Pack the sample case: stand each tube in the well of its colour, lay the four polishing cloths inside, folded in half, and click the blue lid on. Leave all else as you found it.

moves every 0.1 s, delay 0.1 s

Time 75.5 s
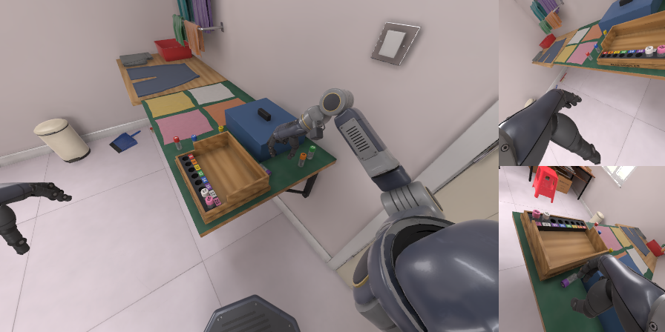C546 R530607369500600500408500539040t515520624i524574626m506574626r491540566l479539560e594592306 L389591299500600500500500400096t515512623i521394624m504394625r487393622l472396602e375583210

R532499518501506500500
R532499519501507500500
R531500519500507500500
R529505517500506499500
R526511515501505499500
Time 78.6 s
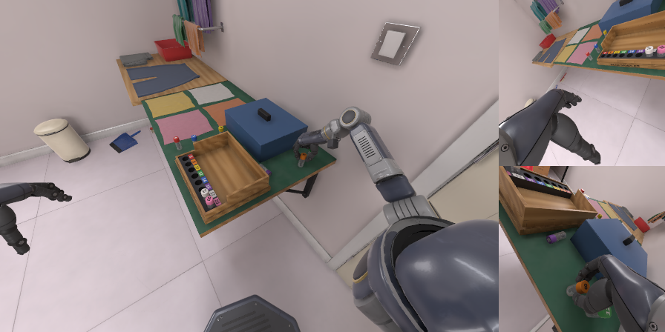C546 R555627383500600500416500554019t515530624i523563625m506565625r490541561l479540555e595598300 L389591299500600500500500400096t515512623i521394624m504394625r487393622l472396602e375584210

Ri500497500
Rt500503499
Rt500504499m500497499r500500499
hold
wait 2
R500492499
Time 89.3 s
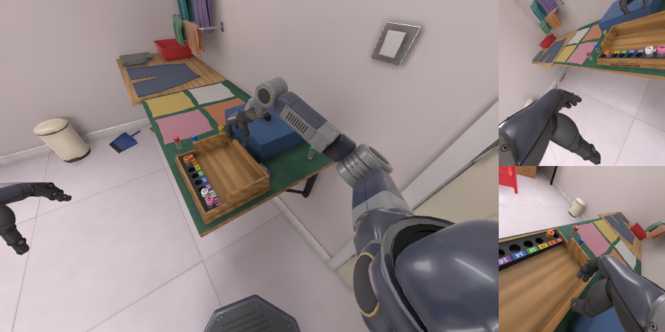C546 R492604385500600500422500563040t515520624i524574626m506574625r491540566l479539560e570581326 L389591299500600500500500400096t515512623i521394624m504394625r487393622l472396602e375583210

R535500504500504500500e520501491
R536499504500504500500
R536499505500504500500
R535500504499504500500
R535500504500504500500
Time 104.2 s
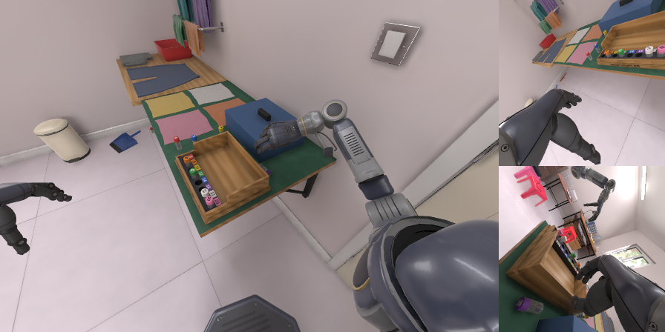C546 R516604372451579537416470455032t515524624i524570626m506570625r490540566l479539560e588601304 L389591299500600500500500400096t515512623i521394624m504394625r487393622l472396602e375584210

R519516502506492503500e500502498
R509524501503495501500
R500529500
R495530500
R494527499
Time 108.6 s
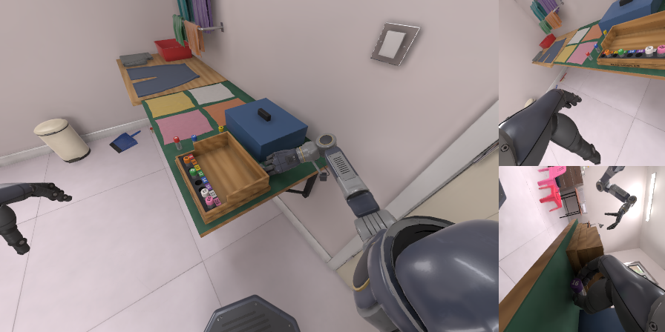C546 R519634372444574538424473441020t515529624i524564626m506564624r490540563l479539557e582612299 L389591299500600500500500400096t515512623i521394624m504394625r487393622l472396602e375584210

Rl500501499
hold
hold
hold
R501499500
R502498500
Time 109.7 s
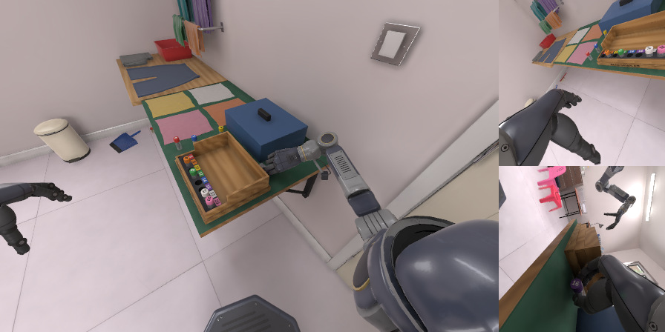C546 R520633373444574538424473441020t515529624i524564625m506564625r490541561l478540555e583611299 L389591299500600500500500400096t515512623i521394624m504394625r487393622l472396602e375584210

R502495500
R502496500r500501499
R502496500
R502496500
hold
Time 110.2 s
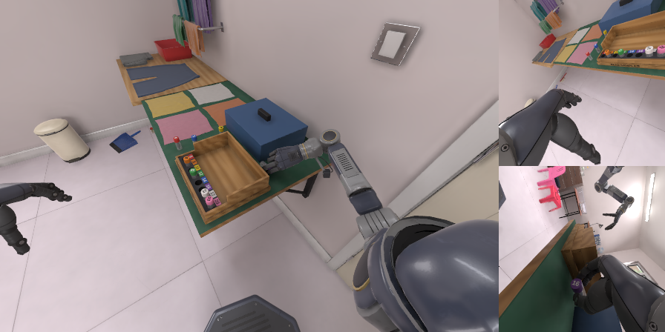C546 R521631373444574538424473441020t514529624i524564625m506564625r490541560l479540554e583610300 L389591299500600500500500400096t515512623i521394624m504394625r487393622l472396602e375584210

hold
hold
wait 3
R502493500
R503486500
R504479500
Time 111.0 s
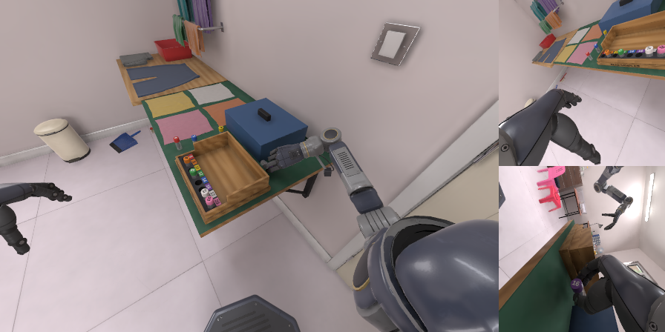C546 R522628374444574538424473441020t514529624i524564625m506564625r490542560l479540554e584610300 L389591299500600500500500400096t515512623i521394624m504394625r487393622l472396602e375584210

R505474500e508489506
R505471500
R504472500500500499500t502504500
R499474499499501498500
R494478497497502496500
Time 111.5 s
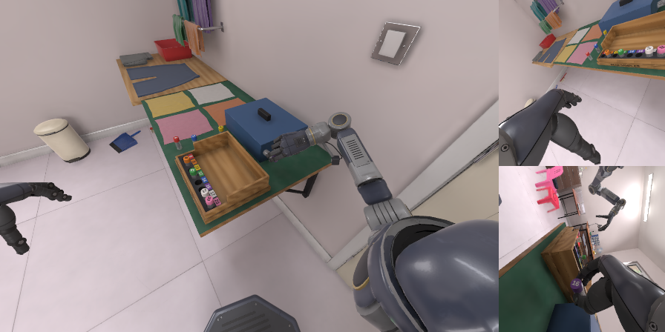C546 R524614374445574538424473441020t514529624i524564625m506564625r490542560l479540554e587604303 L389591299500600500500500400096t515512623i521394624m504394625r487393622l472396602e375583210

R491483497494504494500i499495499m500499500
R490488497492505492500
R489490496492505491500
R488491496492505491500e501483512
R486491496491505491500
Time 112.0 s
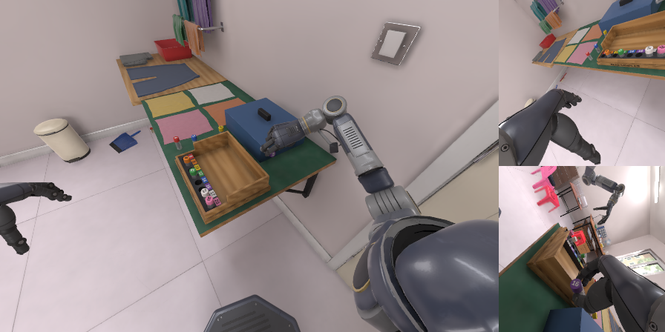C546 R519607372459586531416478451020t515529625i523563626m506563625r490542560l479540554e588598308 L389591299500600500500500400096t515512623i521394624m504394625r487393622l472396602e375583210

R485492496491506491500
R485492496492506491500
R485493495492505491500
R485493495492505491500
R485493496491506491500
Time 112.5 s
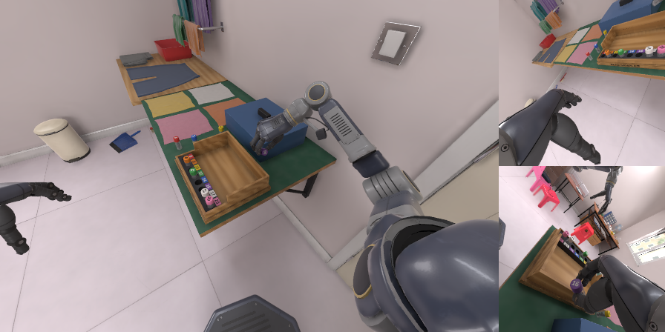C546 R511604370477595519408486463020t515529625i523563626m506563625r490542560l479540554e586589315 L389591299500600500500500400096t515512623i521394624m504394625r487393622l472396602e375583210

R485493496491506490500
R486494495492505490500
R485494495492505491500
R485495495491505492500e484482513
R483496494490506494500
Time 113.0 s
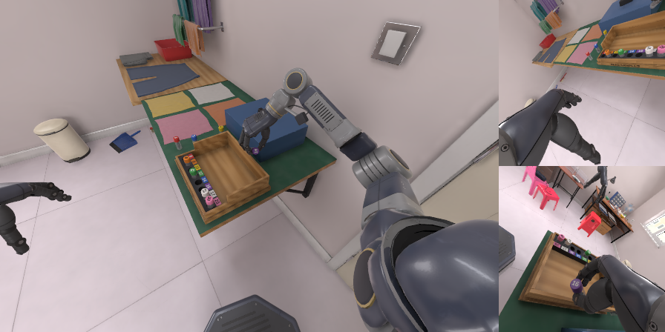C546 R503601368496600504403497474020t515529625i523563626m506563625r490542560l479540554e579580323 L389591299500600500500500400096t515512623i521394624m504394625r487393622l472396602e375583210

R481497493489506497500
R480498492489507499500
R480499492488507500500
R480500491488507501500t500505499i500496499m500499500
R479501490488507501500
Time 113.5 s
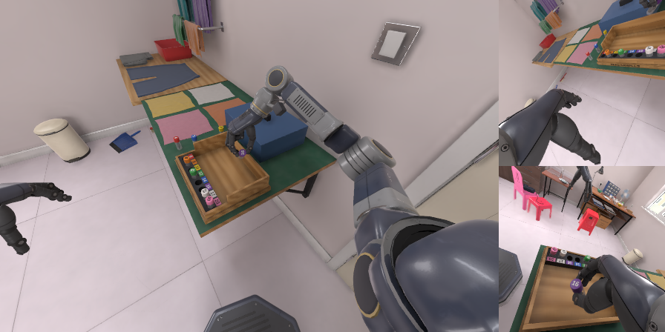C546 R493600363499598482401497487020t515529625i523563626m506563625r490542560l479540554e570576327 L389591299500600500500500400096t515512623i521394624m504394625r487393622l472396602e375583210

R479502490488507500500e487500504
R480502491488507500500
R480501491489507500500
R480501490488507501500
R480501490488507501500
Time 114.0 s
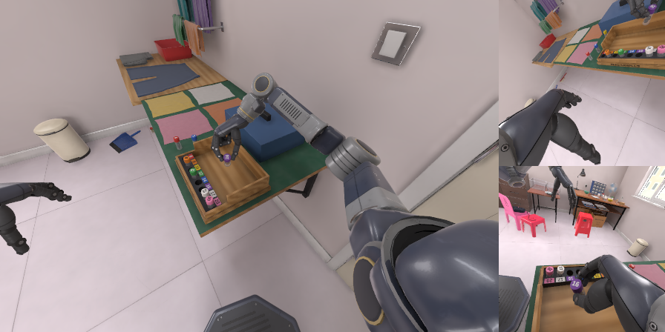C546 R481601358495592461400495501019t514529625i524563626m506563625r490542560l479540554e563578329 L389591299500600500500500400096t515512623i521394624m504394625r487393622l472396602e375583210

R480502490488507501500
R480502490488507500500
R480502490488507500500
R480502491488507500500t502505499
R481503491488507501500e490505500
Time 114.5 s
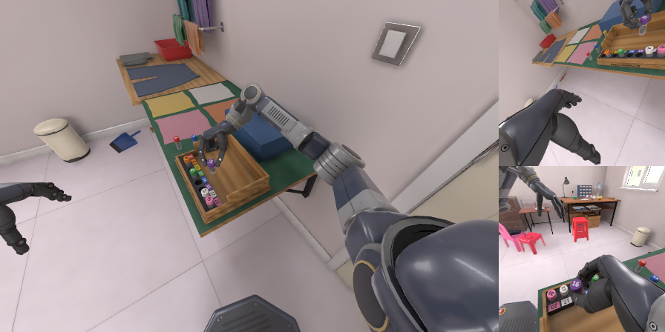C546 R470601353489582444401496514019t514529625i524563626m506563625r490542560l479540554e556582329 L389591299500600500500500400096t515512623i521394624m504394625r487393622l472396602e375583210

R483504491488507501500
R486507493489507500500
R489513494493504500500
R491518494497502500500
R495521496499501500500
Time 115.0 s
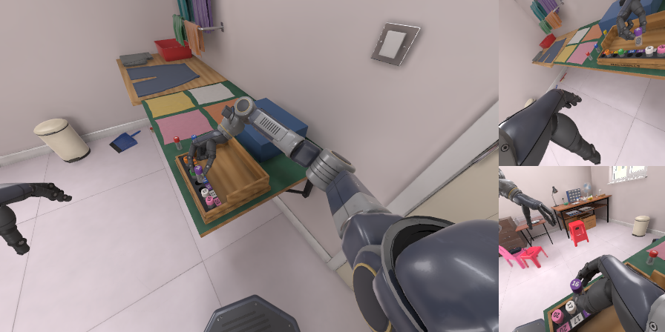C546 R460606348481569430403500526019t514529625i524563626m506563625r490542560l479540554e552587328 L389591299500600500500500400096t515512623i521394624m504394625r487393622l472396602e375584210

R499520498
R501516499
R501511500
R501506500
hold
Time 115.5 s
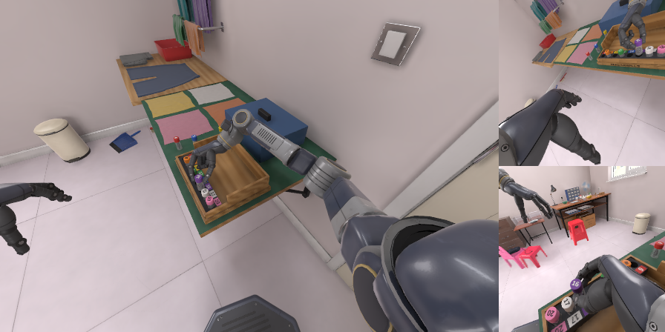C546 R459615348481568429403500526019t514529625i524563626m506563625r490542560l479540554e551591327 L389591299500600500500500400096t515512623i521394624m504394625r487393622l472396602e375584210

hold
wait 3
R501500500499500500500
R501502501499500499500
R500502501
R501502501500500499500
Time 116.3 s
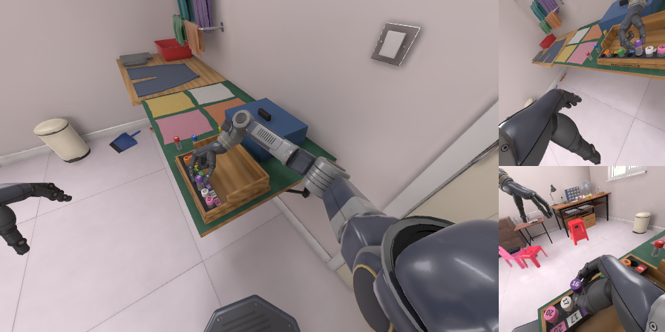C546 R459616348481568429403501526019t514529625i524563626m506563625r490542560l479540554e550592327 L389591299500600500500500400096t515512623i521394624m504394625r487393622l472396602e375584210

R501503500
R501503500
R501503500
R501503499
R501503499
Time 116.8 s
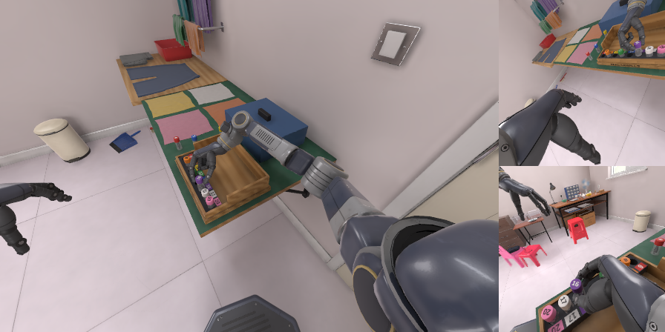C546 R459618349482568429404502526019t514529625i524563626m506563625r490542560l479540554e549592327 L389591299500600500500500400096t515512623i521394624m504394625r487393622l472396602e375584210

R501503499
R501503499
R501503499
R501503499
R501503499
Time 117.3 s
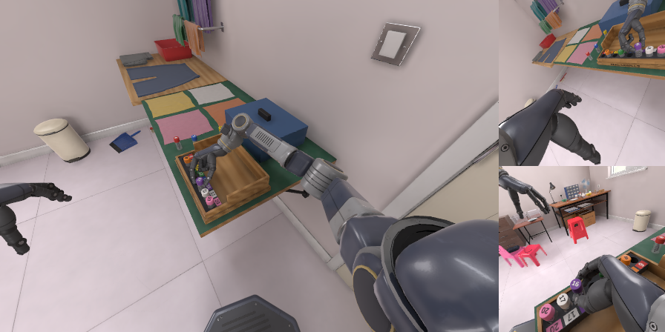C546 R459619349482568429404502526019t514529625i524563626m506563625r490542560l479540554e549593326 L389591299500600500500500400096t515512623i521394624m504394625r487393622l472396602e375584210

R501502499t503505499
R501501499
hold
R501500500
hold
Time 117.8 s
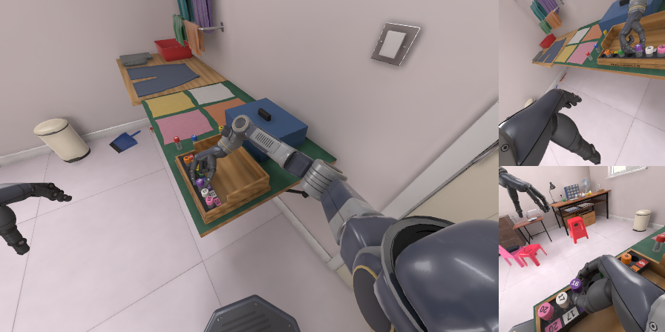C546 R459621348482568429404502526019t516529625i524563626m506563625r490542560l479540554e549593326 L389591299500600500500500400096t515512623i521394624m504394625r487393622l472396602e376584210

hold
hold
Rt500503500i499498500
Rt499500500i500499500
Rt500498500i500501500m500502500
Rt501497500i500503500m500503500
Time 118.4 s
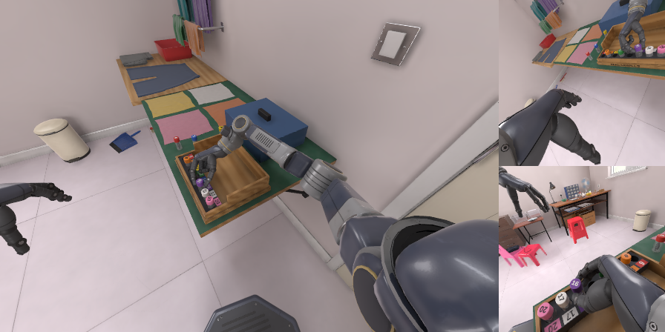C546 R459621349482568429404502526020t515528625i524564626m506563625r490542560l479540554e549593326 L389591299500600500500500400096t515512623i521394624m504394625r487393622l472396602e375584210

Rt501496500i500504500m500505500
Ri500505500m500504500r500500501l500500501
Rt500499499i500503499m500503500r500499503l500500502
Rr500498503
Rt499500500r500498503l500500502
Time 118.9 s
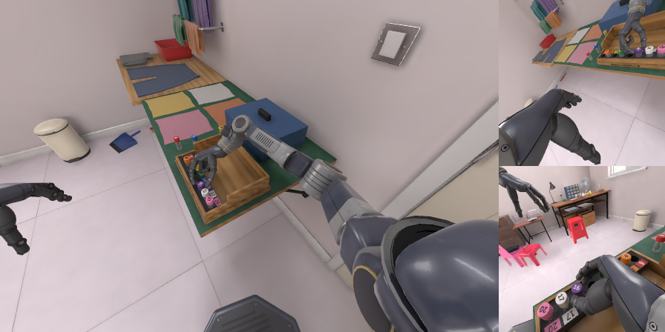C546 R459621349482568429404502526030t516524625i524569626m506568625r490541561l479540555e549593326 L389591299500600500500500400096t515512623i521394624m504394625r487393622l472396602e375584210

Rt499500500r500500502l500500502
Ri500499500r500500502
Rl500500501
Rr500500502l500500501
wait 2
R502491500t500497500i500503500m500503500l501499501e500493504
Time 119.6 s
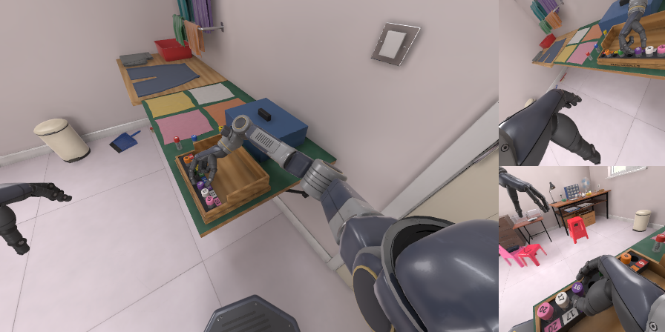C546 R459621349482568429404502526029t515525624i524568625m506569625r490540566l478540559e549593326 L389591299500600500500500400096t515512623i521394624m504394625r487393622l472396602e375584210

R503482501e502490505
R506475501500501499500i500503500e505489505
R509471500502502498500e510488505
R512475499505505496500e519489502
R513483496508508494500
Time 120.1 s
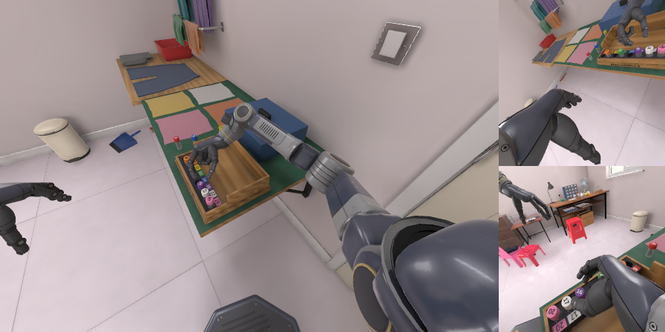C546 R462610349482570431404503529035t515522624i524572625m506572625r490540566l479539559e552588328 L389591299500600500500500400096t515512623i521394624m504394625r487393622l472396602e376583210

R515488494510510494500
R516489493510510494500
R517489492509510494500
R517489492509510493500
R516489492510510493500
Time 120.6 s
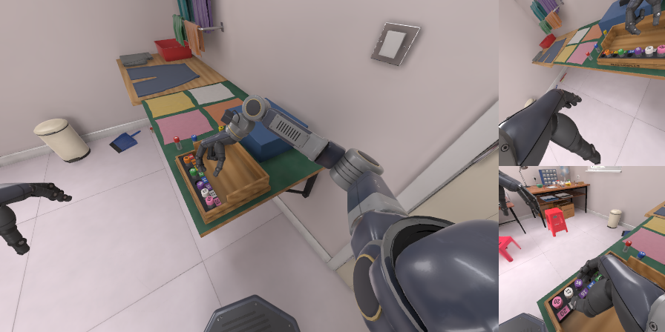C546 R469604347480583448412508547035t515522624i524572625m506572625r490540566l479539559e567584326 L389591299500600500500500400096t515512623i521394624m504394625r487393622l472396602e375584210

R516490492510509493500
R516490492510509493500e519480498
R516489492510510493500
R516489492509510493500
R516490492509510493500
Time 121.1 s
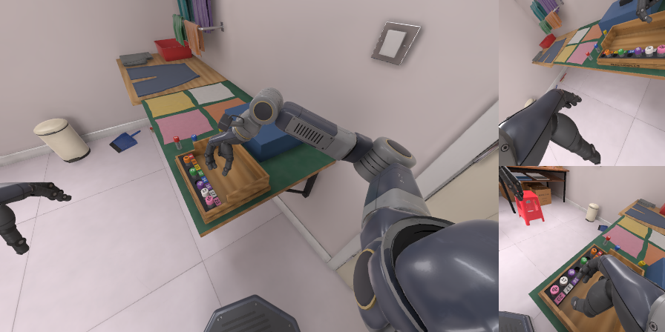C546 R478599343484593468424509564035t515522624i524572625m506572625r490540566l479539559e578575324 L389591299500600500500500400096t515512623i521394624m504394625r487393622l472396602e375583210

R516490492510510493500
R516490492510509493500
R516490493510509493500
R515491493509510493500
R514491493508509494500
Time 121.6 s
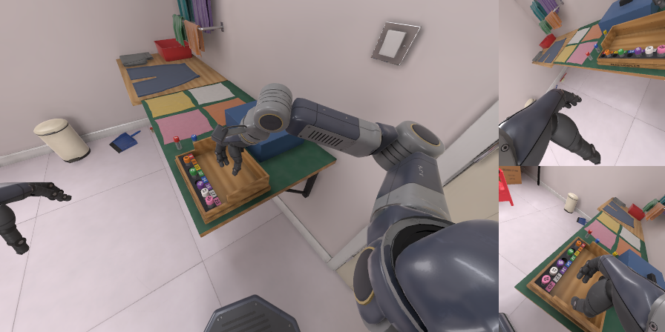C546 R486594340492599488438505579035t515522624i524572625m506572625r490540566l479539559e583563323 L389591299500600500500500400096t515512623i521394624m504394625r487393622l472396602e375583210

R512492493507507495500e500480499
R509494495506505496500e500482499
R507496496504504497500e498489500
R504498498e498495500
Re499498500
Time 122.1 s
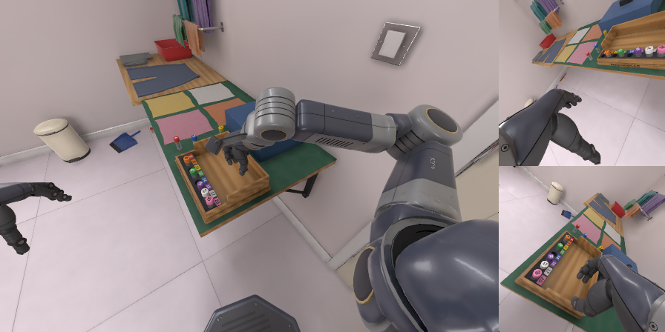C546 R492591338499600499448500585035t515522624i524572625m506572625r490540566l479539559e584554323 L389591299500600500500500400096t515512623i521394624m504394625r487393622l472396602e375583211

hold
hold
hold
B501502498
B502507494
B504512489
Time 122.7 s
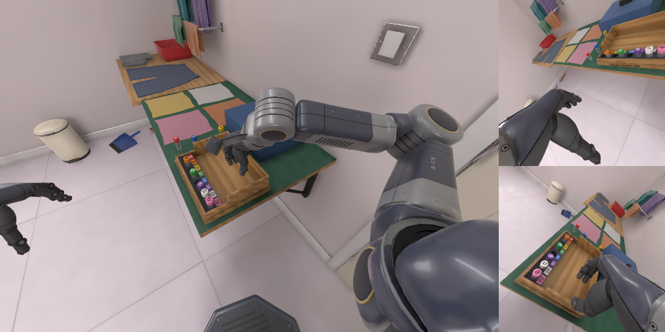C546 R491591338499600499448500585035t515522624i524572625m506572625r490540566l479539559e583554323 L388591299500600500500500400096t515512623i521394624m504394625r487393622l472396602e375584210

B506517485
B508522481
B510526477
B511530473
B513535469
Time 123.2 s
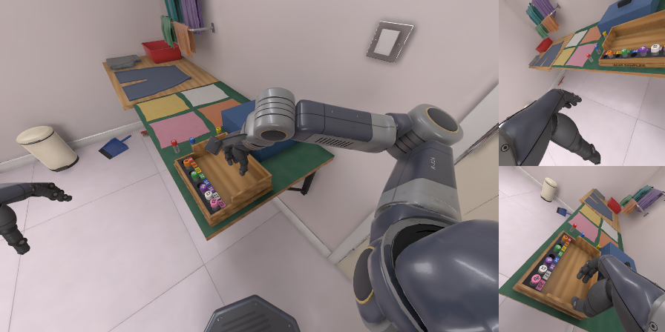C546 R491591339499600499448501585035t515522624i524572625m506572625r490540566l479539559e584554324 L388591299500600500500500400096t515512623i521394624m504394625r487393622l472396602e377584209

B515539465
B516543462
B518547459
B519550455
B521553452
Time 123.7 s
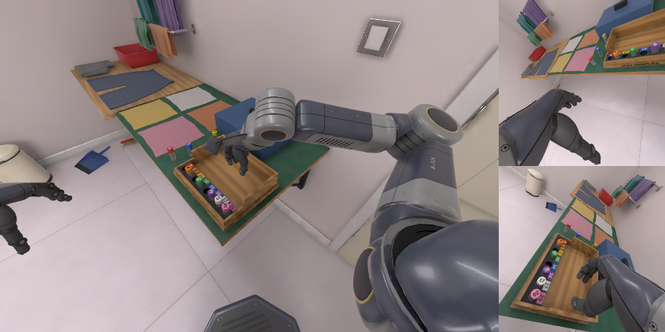C546 R491591339499600499448500585035t515522624i524572625m506572625r490540566l479539559e584554324 L388591299500600500500500400096t515512623i521394624m504394625r487393622l472396602e378584209

B522556449
B523559447
B524561445
B525563443
B526565441
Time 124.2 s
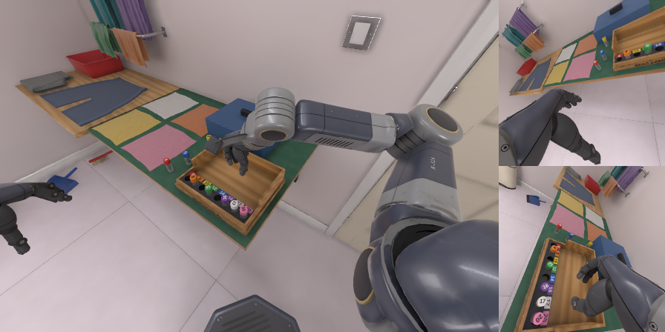C546 R492591339499600499448500585035t515522624i524572625m506572625r490540566l479539559e585554325 L388591299500600500500500400096t515512623i521394624m504394625r487393622l472396602e379584208

B527567440
B528568439
B528568438
B528569438
B528569438
